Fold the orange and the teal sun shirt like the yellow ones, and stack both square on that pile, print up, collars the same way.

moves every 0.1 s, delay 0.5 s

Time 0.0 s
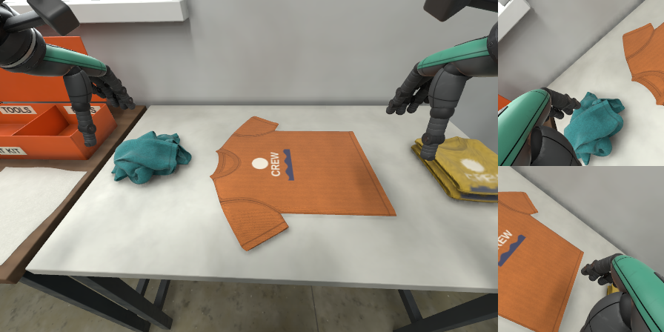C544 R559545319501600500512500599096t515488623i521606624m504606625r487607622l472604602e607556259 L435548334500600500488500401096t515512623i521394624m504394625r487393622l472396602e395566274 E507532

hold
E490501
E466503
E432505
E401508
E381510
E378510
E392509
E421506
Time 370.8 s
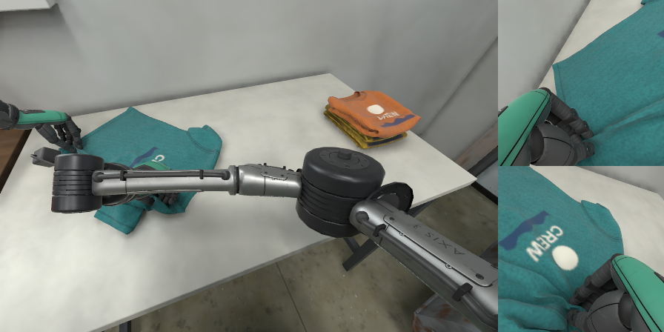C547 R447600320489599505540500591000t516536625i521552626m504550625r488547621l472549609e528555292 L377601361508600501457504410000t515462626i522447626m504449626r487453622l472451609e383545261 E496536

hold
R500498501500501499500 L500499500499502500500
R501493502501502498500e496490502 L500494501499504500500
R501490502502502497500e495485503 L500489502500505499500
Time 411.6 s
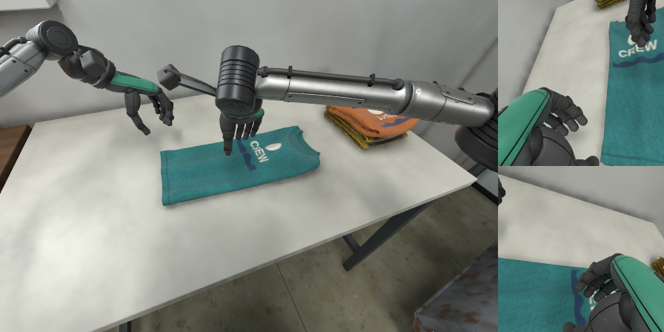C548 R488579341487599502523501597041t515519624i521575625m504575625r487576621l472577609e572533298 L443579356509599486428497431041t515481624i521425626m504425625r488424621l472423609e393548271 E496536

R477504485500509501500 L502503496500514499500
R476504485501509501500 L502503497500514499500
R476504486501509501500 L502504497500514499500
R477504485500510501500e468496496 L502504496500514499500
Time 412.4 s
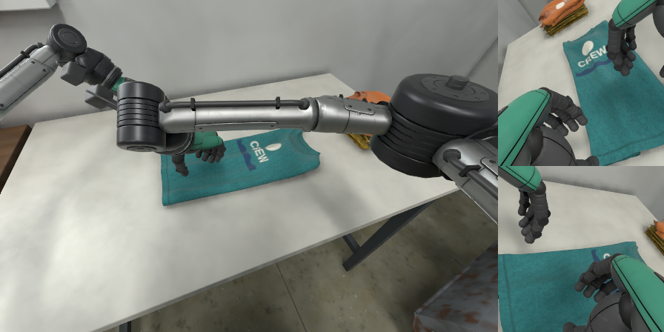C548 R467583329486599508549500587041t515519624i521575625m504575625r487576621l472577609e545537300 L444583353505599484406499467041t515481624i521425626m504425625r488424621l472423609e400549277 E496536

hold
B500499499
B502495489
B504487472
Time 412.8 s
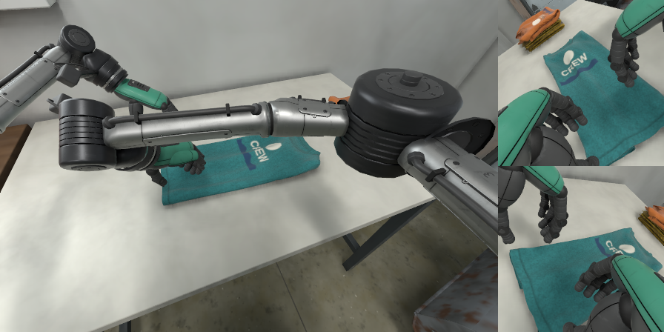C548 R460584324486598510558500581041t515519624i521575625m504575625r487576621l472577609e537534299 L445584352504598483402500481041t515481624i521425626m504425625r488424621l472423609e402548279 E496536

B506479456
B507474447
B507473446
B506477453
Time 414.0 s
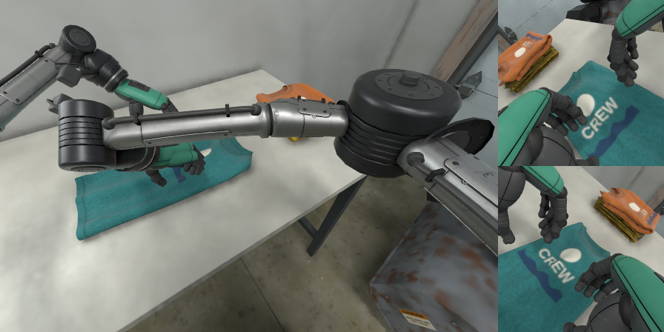C548 R460584324485598510558500582041t515519624i521575625m504575625r487576621l472577609e537534299 L445584352503598483402500482041t515481624i521425626m504425625r488424621l472423609e402548279 E496536

hold
hold
hold
R500506501500501500500 L500506500
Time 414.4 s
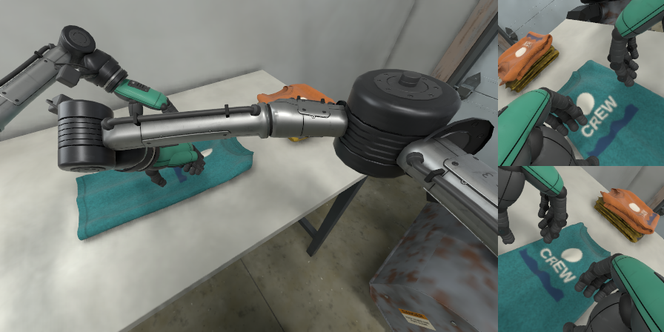C548 R460584324486598510558500582041t515519624i521575625m504575625r487576621l472577609e537534299 L445584352503598483402500482041t515481624i521425626m504425625r488424621l472423609e402548279 E496536

R499513501501502501500 L499513500499501500500
R499516502501502501500 L499516500
R499515502500503501500 L499515500499501500500
R499515502500503501500 L499515500499501500500
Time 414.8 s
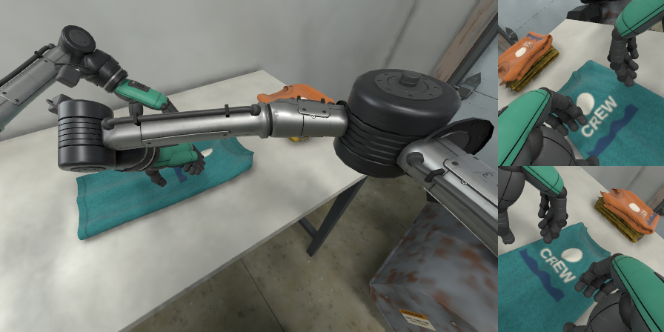C548 R460584324486598510558500582041t515519624i521575625m504575625r487576621l472577609e537534299 L445584352504598483402501482041t515481624i521425626m504425625r488424621l472423609e402548279 E496536

R500516502501502501500 L500515500498501500500
R500515502501502501500 L499515500
R500514502501502501500 L499514500499501500500
L499508500
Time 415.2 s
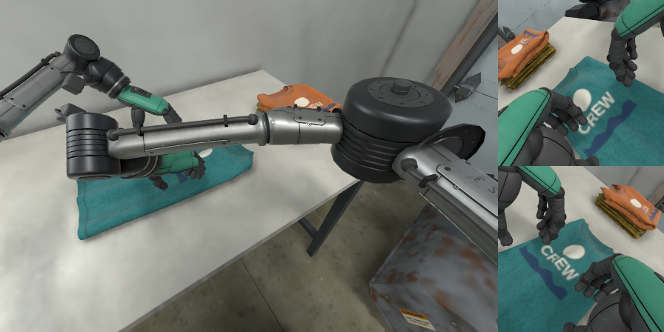C548 R460589325485598512560500580041t515519624i521575625m504575625r487576621l472577609e536537298 L444589352503598482401500483041t515481624i521425626m504425625r488424621l472423609e403550279 E496536

R500502500500501500500 L500502500
hold
hold
L500500500
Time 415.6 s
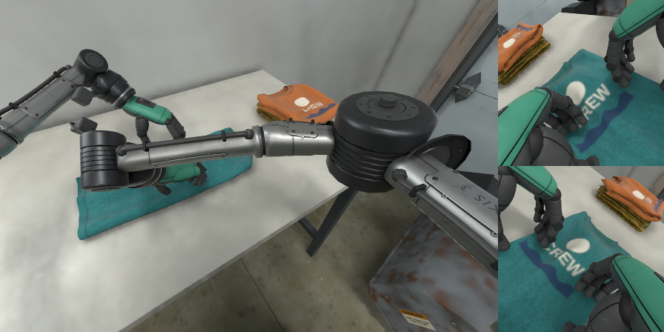C548 R459596326484598513563500578041t515519624i521575625m504575625r487576621l472577609e535541298 L444596352503598480401500484041t515481624i521425626m504425625r488424621l472423609e406552280 E496536

R499501500 L500501500
R499503500 L500502499
R500503500 L500503499
R500503500 L500503499
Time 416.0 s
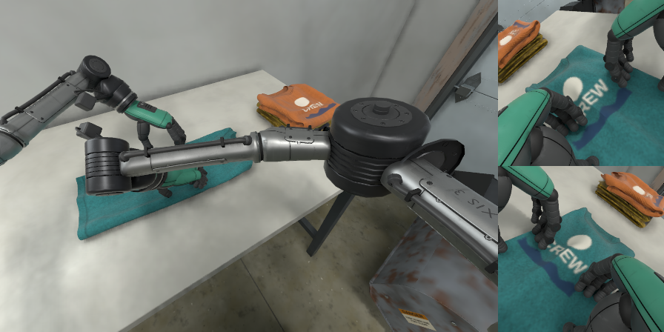C548 R460598327484598513564500577041t515519624i521575625m504575625r487576621l472577609e535542298 L444597352503598479401500485041t515481624i521425626m504425625r488424621l472423609e406552280 E496536

R499503500 L501503499
R499503500 L501502499
R500503500 L500502499
R500503500 L500502499
L500502500r500500501
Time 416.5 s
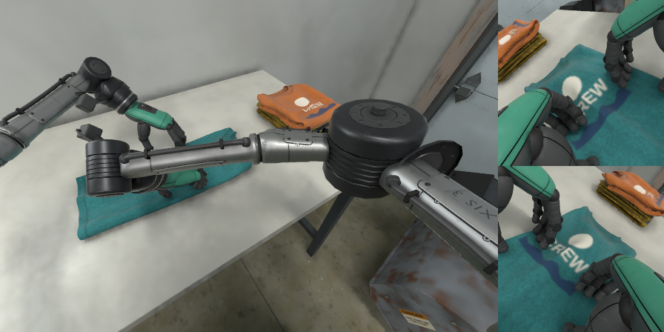C548 R459599327484598513564500577041t515519624i521575625m504575625r487576621l472577609e535542297 L444599352503598479401500485041t515481624i521425626m504425625r488424621l472423609e406553280 E496536

R499503500 L500502500
L500502500
Rr500501501 L499503499
Rm499501501 Lr500499500
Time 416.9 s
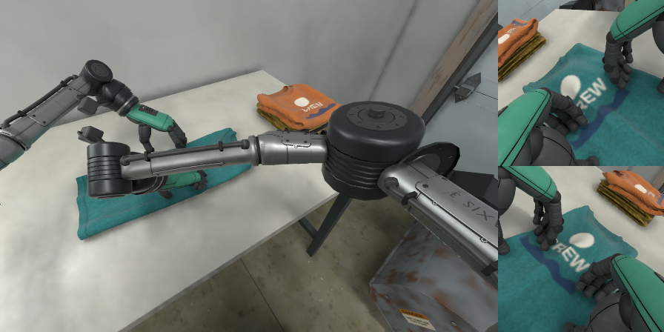C547 R459600327485598513564499577041t515519624i521575625m504575625r487575621l472577609e534543297 L444600352503598479401500485041t515481624i521425626m504425625r488425621l472423609e406553280 E496536

Lm499500500
hold
Rm500501501
Rr501501501
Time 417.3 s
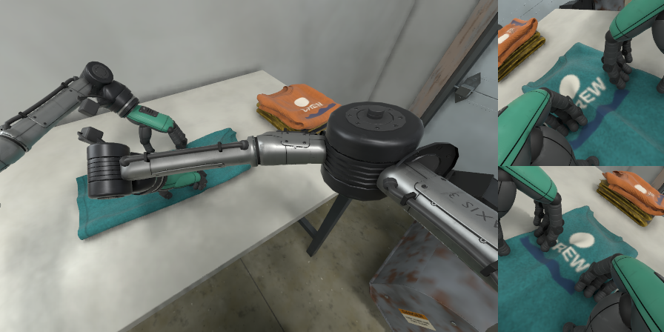C547 R459600327485598514564499577041t515519624i521575625m504575625r487575621l472577609e534543297 L444600352503598480401500485041t515481624i521425626m504425625r488425622l472423609e406554280 E496536

Lm500500501r499499500
hold
Rt500503500i500497500m500498501r500497500l500497500 Lt500498500i500503500m500502500r500503500l500503500
Rt500505500i500495500m500495500r499494500l500495500 L500503500t500495500i500506500m500505500r500505500l500506500
R500504500i500495500l500495500
Rt500504500i500495500m500495500r500494500l500495500 L500504500t500496500i500506500m500505500r500505500l500506500
Rt500504500i500495500m500496500r500494500l500495500 Lt500496500i500506500m500505500r500505500l500505500
Rt500504500i500495500m500496501r500494500l500495500 Li500506500m500505500l500505500
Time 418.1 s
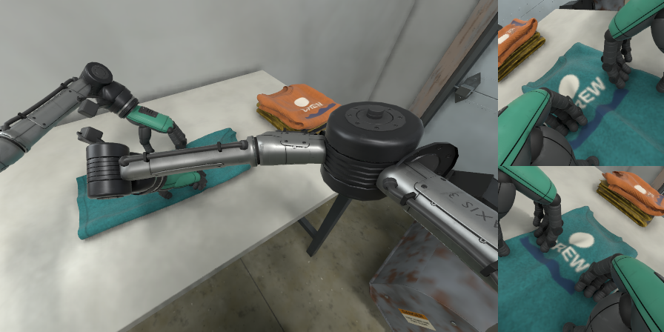C547 R459600327485598514564499577041t515519624i521575625m504575625r488575622l472577609e534543297 L444600352504598480401500485041t515481624i521425626m504425625r487424621l472423609e406554280 E496536

R499503500t500504500i500494500m500496501r500495500l500495500 Lt500496500i500506500m500504500r500504500l500505500
Rt500504500i500494500m500496501r500495500l500495500 Lt500496500i500506500m500504500r500504500l501505500
Rt500504500i500494500m500496501r500495500l500495500 L498504499t500496500i500506500m500504501r500504501l501505500
Rt500505500i500494500m500496501r500495500l501495500 Lt500495500i500506500m500504501r500504501l500505500
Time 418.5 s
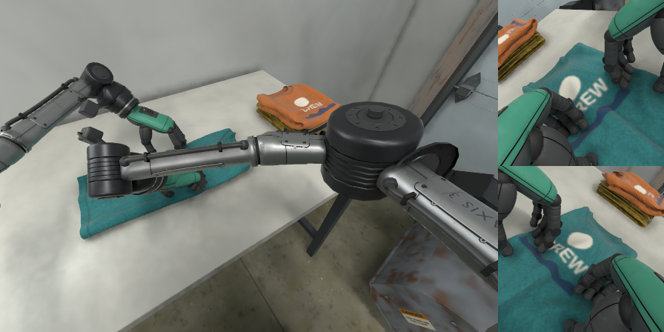C547 R459600327485598514564499577029t515524624i521568626m504569625r488568622l472570609e534543297 L444600352504598480401501485029t515476624i521433626m504431625r487431621l472431609e406554280 E496536

R500504500t500505500i500494500m500496501r500495500l501495500 Lt500495500i500507500m500504501r500504500l500505500
Rt500505500i500494500m500496500r500495500l500495500 Lt499495500i500507499m500505500r500505500l500505500
Rt500505500i500494500m500496501r500496500l500495500 Lt499495500i500507499m500505500r500505500l500505500
Rt499506500i500493500m500496501r500496500l500495500 Lt500494500i500507499m500505500l500505500
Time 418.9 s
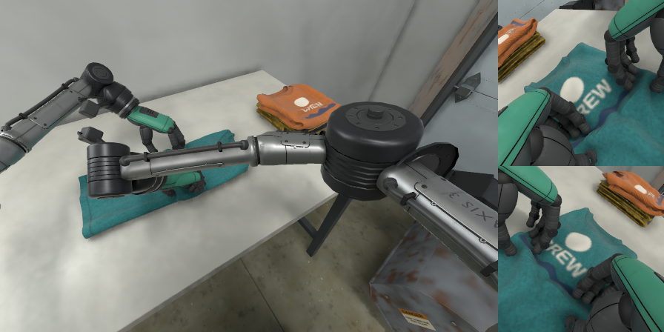C547 R459600327485598514564499577019t515528624i521561626m504563625r488562621l472564609e534543297 L444600352504598480401501485019t515472624i521440626m504437625r488436621l473437609e405554280 E496536

Rt499506500i500493499m500496501r500496500l500495500 Lt500493499m500505500r500504500l500505500
Rt499507499i500493498m500496500r500496500l500495500 Lt500492499i499505498m500505500r500504500l500505500
R499504499t499504499m500496500r500496500l500495500 Lt499496499m500505500r500504500l500505500
Ri499497499m500496500r500496500l500496500 Lm500505500r500504500
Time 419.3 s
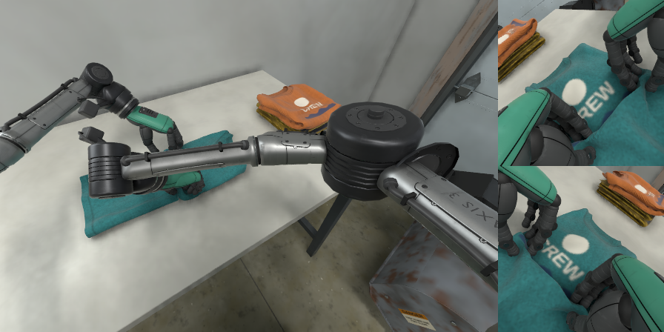C547 R459600327485598514564499577008t516533625i521555626m504557625r488556621l472558609e534543297 L444600352504598480401501485009t515468625i521447626m504442625r488441621l472443609e405554280 E496536

Rt500509498i499495499m499500500r500495500 L499505500t500490497i500504499m500501499r500508500
Rt501518495i499491497m500499499 Lt501481494i499508497m500502498
Rt502527490i498486494m500497497 L499504500t502473490i499513495m501504497r500505500
Rt502529489i498485494m500495498 L499504500t502473489i498514494r501503499
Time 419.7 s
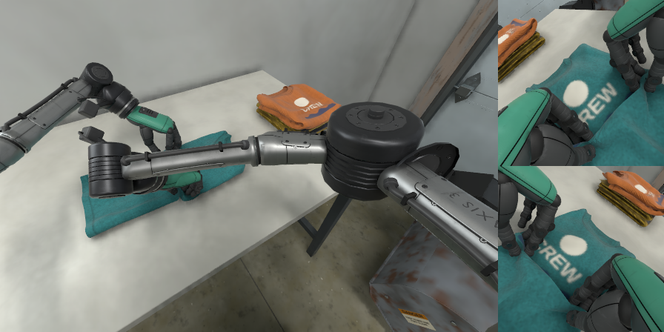C547 R459600327484598514564499577003t516533626i522551626m504552625r488551621l472552609e534543297 L444600352503598480401500485004t515467626i521450625m504446626r488446621l472449609e405554280 E496536

Rr500497499 Lr501503499
Lm500505498
Rt502528489 Lt503474490r500502499
hold
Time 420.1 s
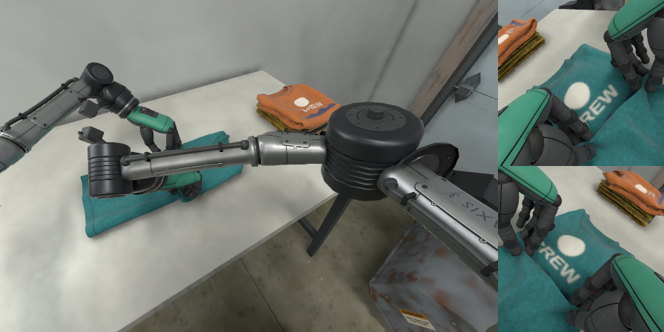C547 R459600327484598513564499577002t516534626i521551626m504552625r488548622l472549609e534543298 L444600352503598480401500485002t516466625i522450626m504447625r487452622l472451609e406554280 E496536

Lr500502499
Rr501498499
hold
R500503500 Li502515494
R500498500 L499499501m500506498
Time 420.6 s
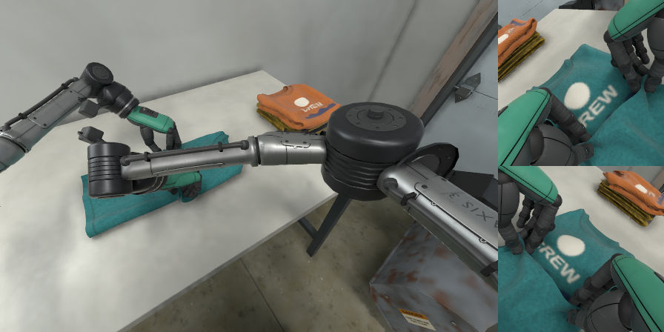C547 R459600327484598513563500577002t516535626i522551626m503552625r488547621l472549609e534543298 L444600352503598480401500485001t514465625i517449625m504448625r488453621l472451609e405554280 E496536

R500493500500499501500 L499493501
R501489500m501494497 L499489501500499500500
R501487499t502529489 L500486501t504473490
R501487498500499500500 L500485500500499500500
R500486499 L500485500
R500482500i497484493 L500482501m501506497
R500477500501500499500 L500477501500499499500i503516493
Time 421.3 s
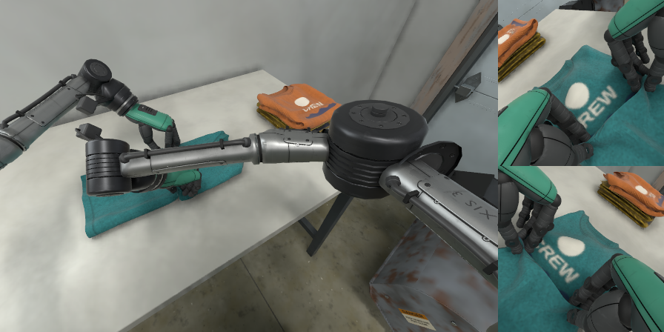C548 R459597327483598513563500578002t516535626i522551626m503553625r488546621l472549609e535542297 L444598351503598479401500484001t514464625i517449626m504448625r488454621l472451609e405553279 E496536

R501474500t502529488m501492496e499485501 L500474500500500498500
R500474499501500498500i493486494m501492496e498483500 L499474499500500498500
R500474499i492487494e498480500 L500474499500500498500t504474489
R500475499501500499500e498476500 L500474500
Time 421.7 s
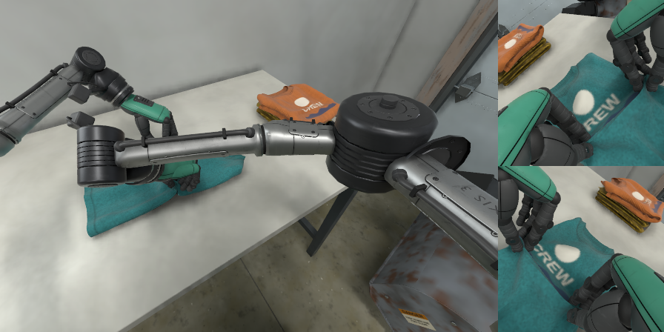C548 R459591326483598513562500578002t516535626i523551626m504553626r488545621l472549609e536539298 L444591352503598479401500484000t514464625i517449626m504448625r488454621l472451609e405551280 E496536

R500475500502500499500e499478499 L500475500500500499500
R500474500502499498500i493489495e499478498 L500474500500500498500
R502475500502498498500e501476498 L499475499500498497500
R503478501503496498500i494487494e503478498 L499478499501496496500
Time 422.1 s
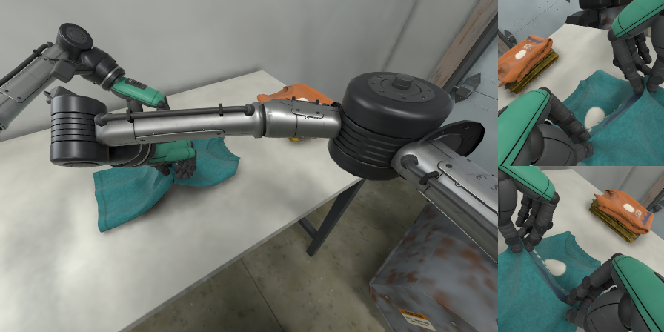C547 R459579327485598515562498578001t517535626i527548625m504554626r488545620l472549609e535532298 L444580352506598480401503483000t514463625i516448626m504448625r488454621l472451609e404547281 E496536

R504479502503495498500 L499478500501495496500
R504479502503496498500 L500478500501495496500
R504479502504496498500 L500479499501495496500
R504478502504495498500e506481497 L500479499501496496500
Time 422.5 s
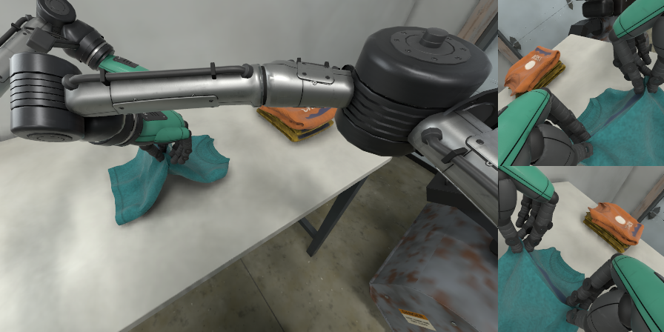C548 R459568327487598517561494579001t515535626i522551626m504553626r488545620l472549609e535522298 L444569352510598480402506482000t514463625i517448626m504448625r488454621l472451609e403543281 E496536

R504478502503495497500e507476495 L500478499501496496500
R505479503503495497500e507473493 L500479499501495496500e497497498
R506484505504493499500e512476494 L500484500501493497500e492497494
R508490507504492499500e517485497 L501490501502491497500e488499492
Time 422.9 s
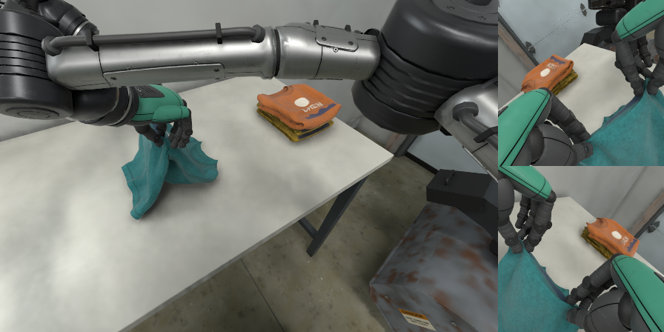C548 R461559328489597522555488582001t516535626i526550626m504554626r488545620l472549609e537516297 L444559352517597483404512475000t514463625i517448626m504448625r488454621l472451609e401542280 E496536

R509491509504491499500e519493500 L502492502502491496500
R509490510504490499500e520494500 L503491502502491496500
R509492510503490499500 L503491502502490497500
R509491509504490499500 L502491501502490497500
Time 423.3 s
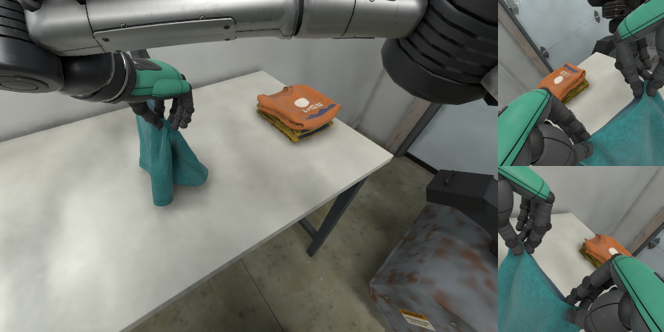C547 R463551330490596526548482586001t517535626i526550626m504554626r488545620l472549609e541505295 L444551352523596486407518468000t513463625i517448626m504448626r488454621l472451609e399540278 E496536

R509491509504491499500e520503502 L502492501502490496500
R509491510504491499500 L502492502502490496500
R509492510504490499500 L502491502502490497500
R509492509504490499500 L503492501502491497500
